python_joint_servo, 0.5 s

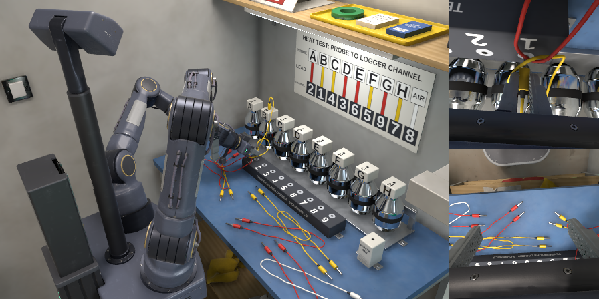R joints -49 20 5 94 -14 82 57, 307 33 346, 0 0 -100, 0 100 0, 110. L joints 36 57 42 98 -136 35 90, 653 236 91, 76 -1 -64, 2 100 1, 12. Torso joints 512. Base. Camera -215 -931 1030, 44 72 -54, 83 -55 -5
right.servo_j([-0.849, 0.353, 0.084, 1.641, -0.237, 1.440, 0.997])
right.gripper.move(0.110)
left.servo_j([0.625, 0.989, 0.728, 1.719, -2.367, 0.618, 1.571])
left.gripper.move(0.012)
torso.move(0.512)
base.move(0.000, 0.000, 0.000)

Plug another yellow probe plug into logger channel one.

right.servo_j([-0.847, 0.355, 0.083, 1.637, -0.237, 1.441, 0.995])
left.servo_j([0.632, 1.028, 0.723, 1.707, -2.402, 0.621, 1.583])
left.gripper.move(0.000)
